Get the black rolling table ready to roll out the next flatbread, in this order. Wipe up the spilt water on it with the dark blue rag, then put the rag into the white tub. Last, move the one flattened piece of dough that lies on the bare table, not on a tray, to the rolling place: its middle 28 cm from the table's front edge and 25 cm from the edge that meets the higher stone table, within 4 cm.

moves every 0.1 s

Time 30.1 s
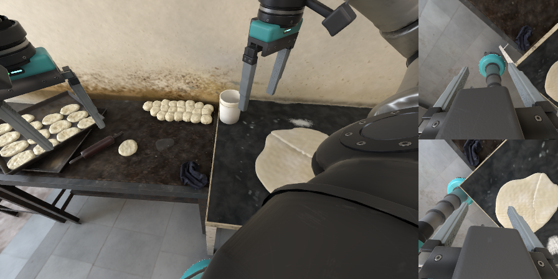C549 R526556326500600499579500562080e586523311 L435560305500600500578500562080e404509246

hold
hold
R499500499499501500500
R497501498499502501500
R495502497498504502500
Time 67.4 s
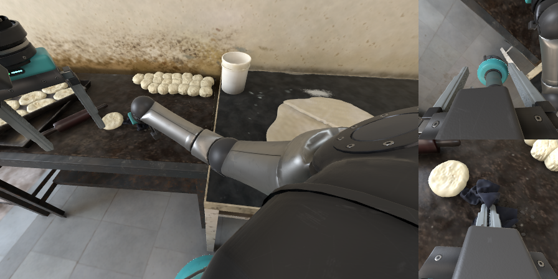C549 R430617376459572557581500559004e511578305 L435560305500600500578500562080e404509246

R544503526
R541502523
R510503501
R478504478
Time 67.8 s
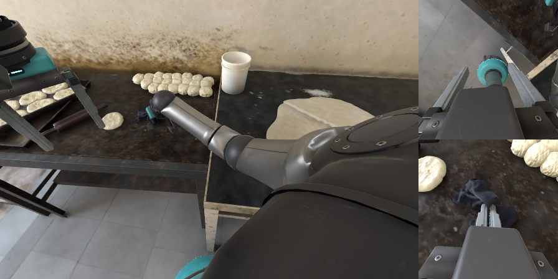C549 R441618381459572556581501559004e520579308 L435560305500600500578500562080e404509245

R460504465
R463504467499500499500
R494503489498500498500
R527503513
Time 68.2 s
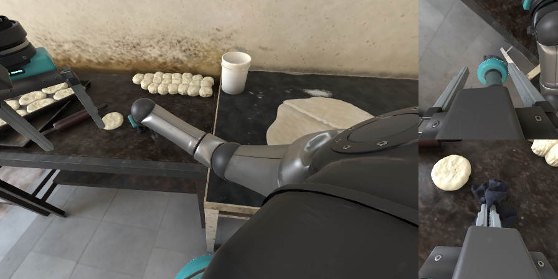C549 R434617373460573556581500559004e513581303 L435560305500600500578500562080e404509246

R546503527498500499500
R543503525
R511503502
R478504478499501499500
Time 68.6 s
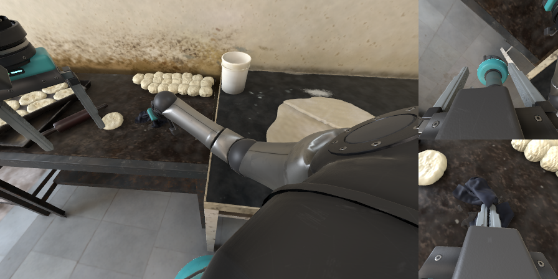C549 R443618378460573555581500559004e522581306 L435560305500600500578500562080e404509245

R461504465498500498500
R464503468
R494503489498500499500
R527503513
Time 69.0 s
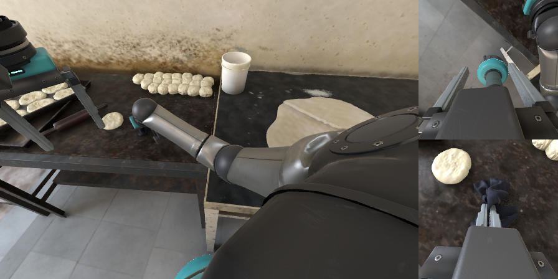C549 R436617370461575554581500559004e515582303 L435560305500600500578500562080e404509246

R545502526498500499500
R541502524
R511503502
R479503479498501499500
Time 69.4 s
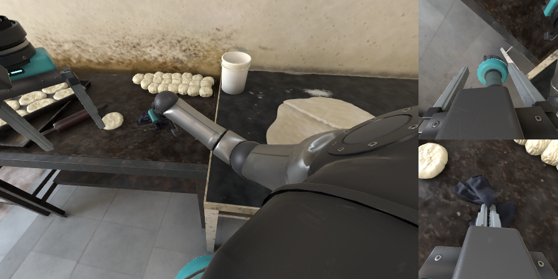C549 R446618375462576553581500559004e524582305 L435560305500600500578500562080e404509246

R461503466498501498500
R464503468498500498500
R494503489
R527502513
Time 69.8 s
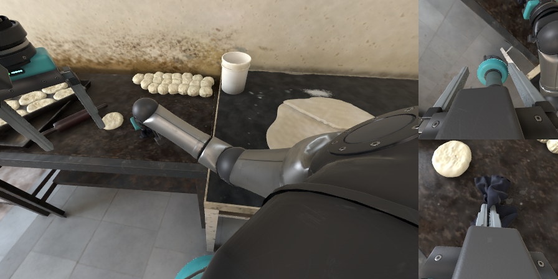C549 R438617367463577551581500559004e516583302 L435560305500600500578500562080e404509246

R544502526498500499500
R540502524
R511503503
R480503480499500499500
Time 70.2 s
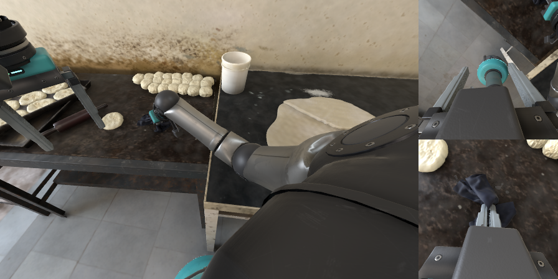C549 R449618373463578550581500559004e525583304 L435560305500600500578500562080e404509246

R464503467
R467503469498500499500
R496503492
R527503515498500499500
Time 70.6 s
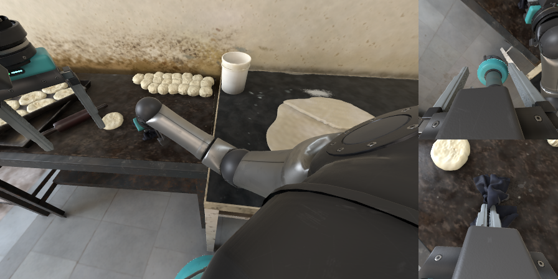C549 R441618365464579549581500559004e518584301 L435560305500600500578500562080e404509246

R545502528
R548502530
R547502530
R544502529
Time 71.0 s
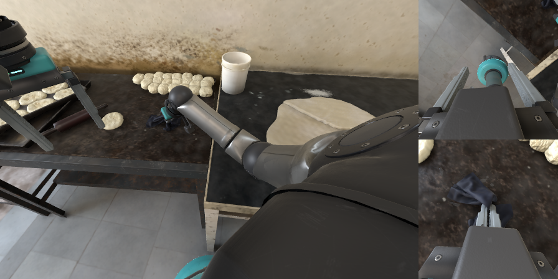C549 R461618377465580548581500559004e531583305 L435560305500600500578500562080e404509246

R528502518499501499500
R511502507
hold
hold
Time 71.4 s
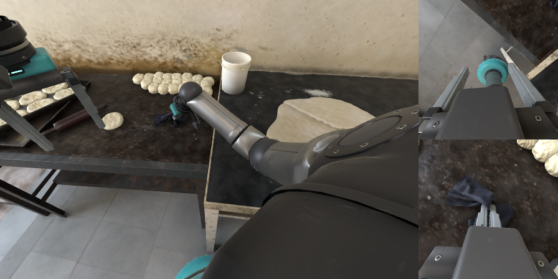C549 R466618380465581548581501559004e536582307 L435560305500600500578500562080e404509246

R500492501
R498483501501500500500
R493471502502500501500
R487464504502500502500
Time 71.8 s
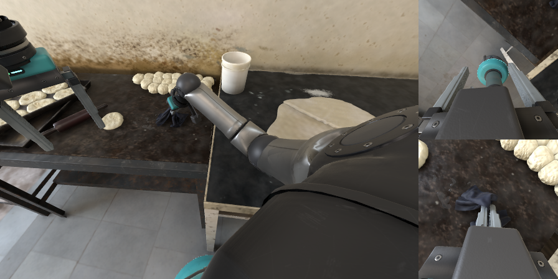C549 R464609381465580549581500558004e535580308 L435560305500600500578500562080e404509246

R471469507504500503500
R456481508506500504500
R451499507507500505500
R457514506507501505500
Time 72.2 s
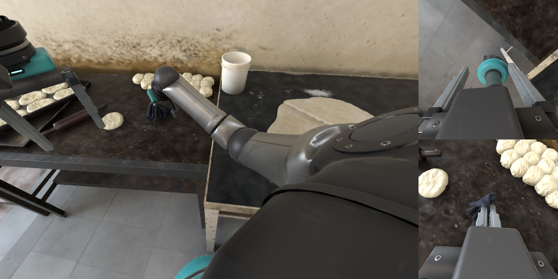C549 R446604384460573555581500559004e523577311 L435560305500600500578500562080e404509246

R470526506505501503500
R483530507503500502500
R492527506
R496521504
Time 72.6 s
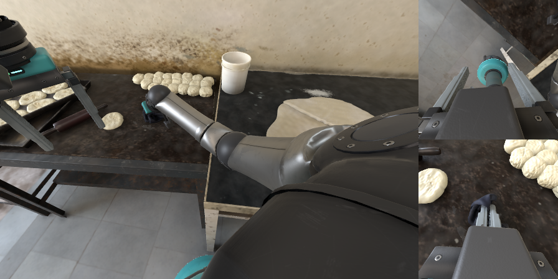C549 R439615387458570558581499559004e516577308 L435560305500600500578500562080e404509246

R498511502
hold
hold
hold
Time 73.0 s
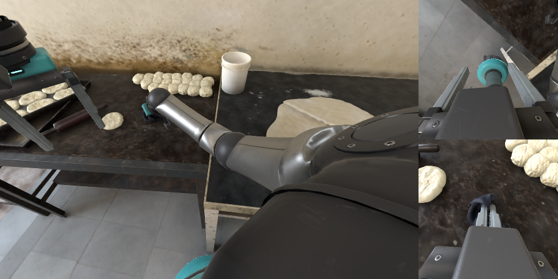C549 R438616387458570558581499559004e515577308 L435560305500600500578500562080e404509246

hold
R501501501
hold
hold
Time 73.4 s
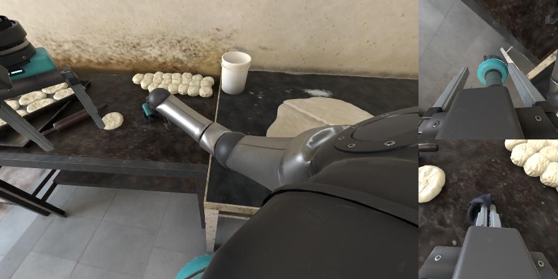C549 R439617387458570558581499559004e515577308 L435560305500600500578500562080e404509246

R500501500
hold
hold
R498500498
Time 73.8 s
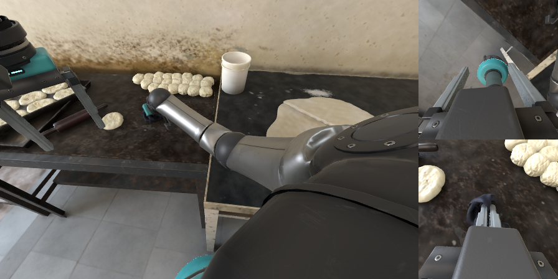C549 R439617387458570558581499559004e515577308 L435560305500600500578500562080e404509246

R487501489500500501500
R475502479
R470502474
R474501477
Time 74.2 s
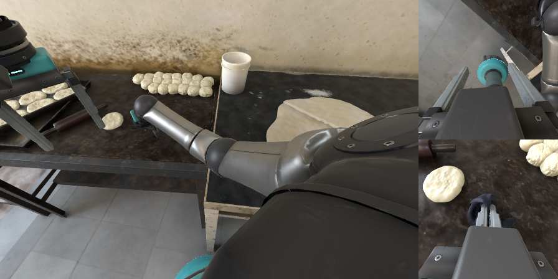C549 R429617379458569559581500559004e510578305 L435560305500600500578500562080e404509246

R497501494
R521501511
R533502520
R529502517
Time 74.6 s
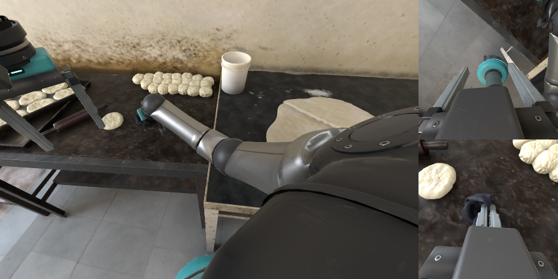C549 R437617383458569558581500559004e513579305 L435560305500600500578500562080e404509246

R506502500
R482502482
R469502472
R472502474
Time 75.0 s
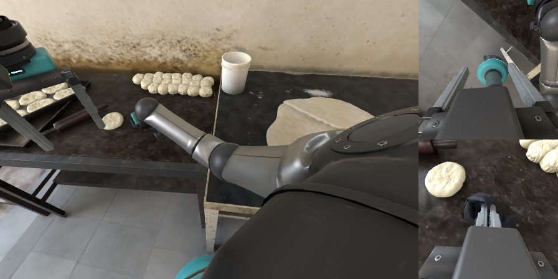C549 R430617376458569559581500559004e512581303 L435560305500600500578500562080e404509246

R496502491499500500500
R522502509
R536502518
R533502516
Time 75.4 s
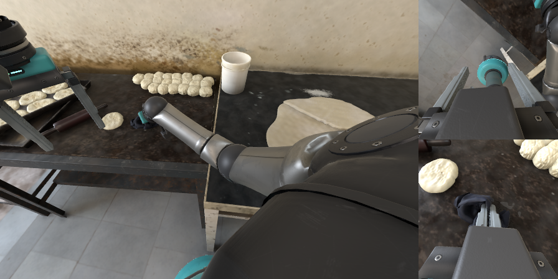C549 R439617379457569558581501559004e516582303 L435560305500600500578500562080e404509246

R509503500
R484503482499501499500
R471503471
R473503473499500499500
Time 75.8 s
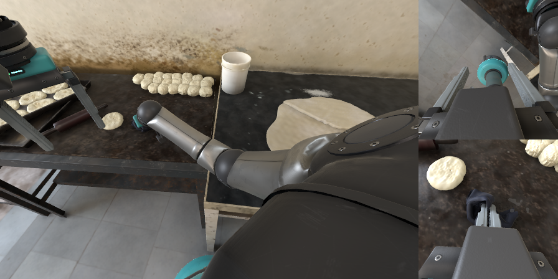C549 R433617372458570559581500558004e515583301 L435560305500600500578500562080e404509246

R497502491
R521502509498500499500
R534503519
R532502518
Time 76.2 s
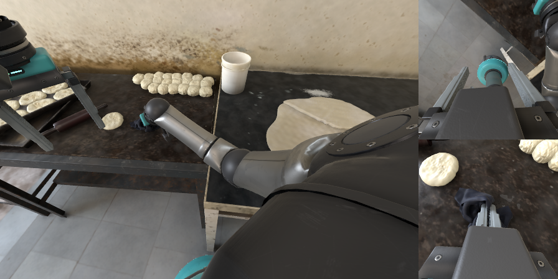C549 R439617375459571557581500558004e518584301 L435560305500600500578500562080e404509246

R510503502
R485503485499500499500
R471503475
R474503476
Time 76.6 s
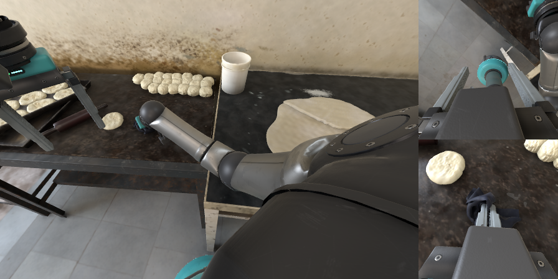C549 R436617370459571557581500558004e517585300 L435560305500600500578500562080e404509246

R496502492
R519502509
R532502518498500499500
R530502517
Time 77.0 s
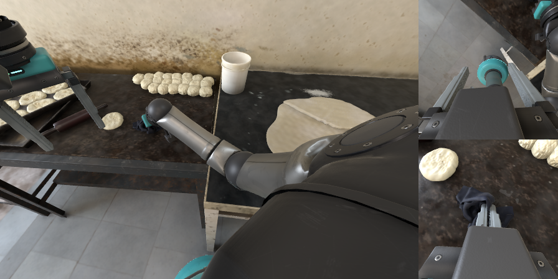C549 R443617373459572556581501558004e520585300 L435560305500600500578500562080e404509246

R508503502
R485503485
R473503475499500499500
R475503477
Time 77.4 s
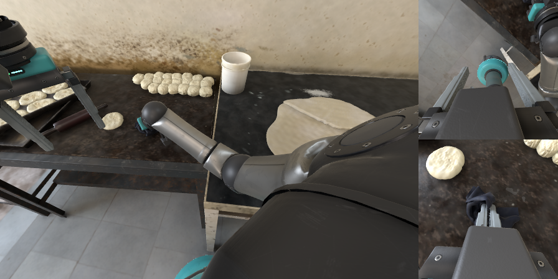C549 R438617368460572556581500558004e519586299 L435560305500600500578500562080e404509246

R495503492
R518503509
R531503518
R529503517499500499500
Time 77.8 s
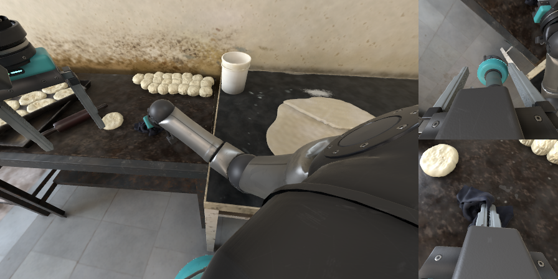C549 R445617371460573556581501558004e522586299 L435560305500600500578500562080e404509246

R508503502
R485503486499500499500
R473503476
R475503477499500499500
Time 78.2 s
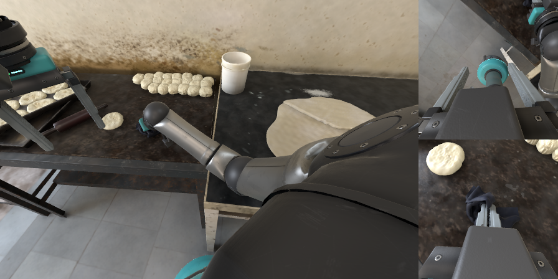C549 R440617366460573555581500558004e520587298 L435560305500600500578500562080e404509246

R495503492
R517502509498500500500
R531502518
R529503517499500499500
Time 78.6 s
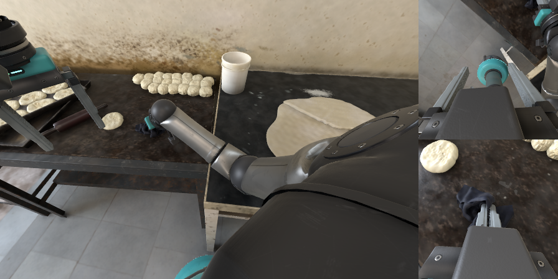C549 R446617369460574554581501558004e523587298 L435560305500600500578500562080e404509246

R508503502
R486503486
R473503476499500499500
R475503478
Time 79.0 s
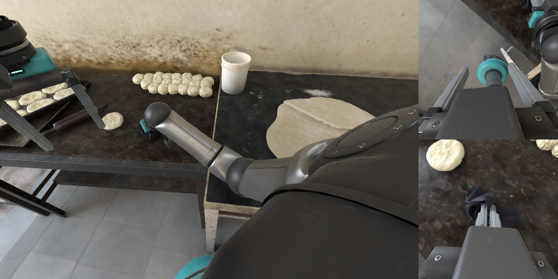C549 R442617364461574554581500558004e522587297 L435560305500600500578500562080e404509246

R498502496
R524502514
R538502524
R540502526
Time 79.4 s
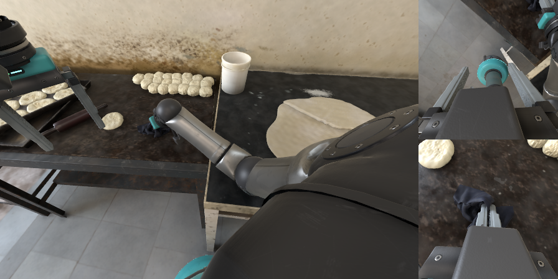C549 R452617370461575554581500559004e526587298 L435560305500600500578500562080e404509246

R539502527
R537502525
R524502516
R509502506
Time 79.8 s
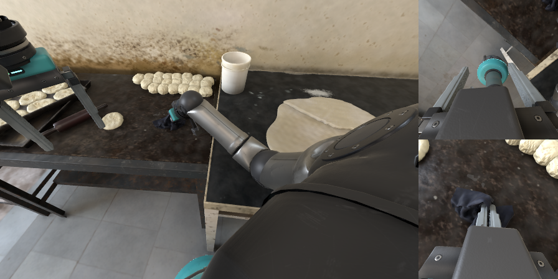C549 R464618378461575553581501559004e536586301 L435560305500600500578500562080e404509246

hold
hold
R499492500
R497483501
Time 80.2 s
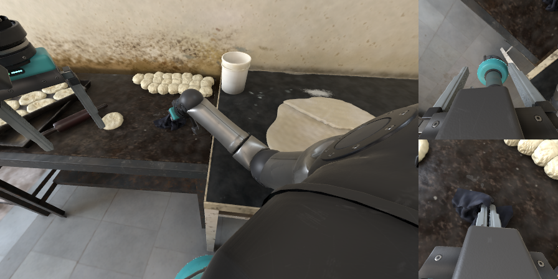C549 R464615378461575553581500559004e536585302 L435560305500600500578500562080e404509246

R492470503
R486464503501500501500
R470469506502500501500
R456482510503501502500
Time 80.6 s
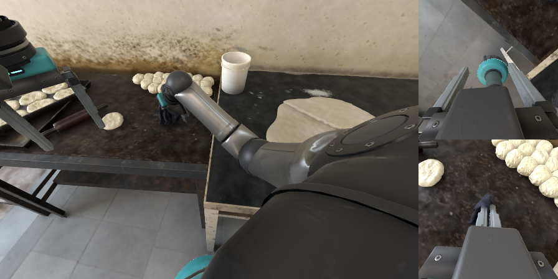C549 R457604380461574554581500559004e529582307 L435560305500600500578500562080e404509246

R452499510503501502500
R457514507503500502500
R470525506503500502500
R483531507
